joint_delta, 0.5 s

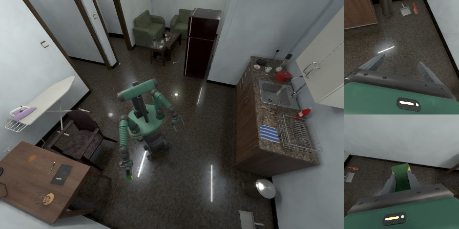R joints 39 10 13 94 -6 34 5, 569 -463 1040, 59 -32 -74, -47 -88 0, 37. L joints 5 -18 -3 119 -1 49 1, 437 250 1028, 49 6 -87, 13 -99 0, 110. Torso joints 476. Base. Camera 972 -244 2339, -47 33 -82, 58 82 0

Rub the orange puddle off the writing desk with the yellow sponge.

R504505500497506499493498 L500500507499496501508500 B521448444
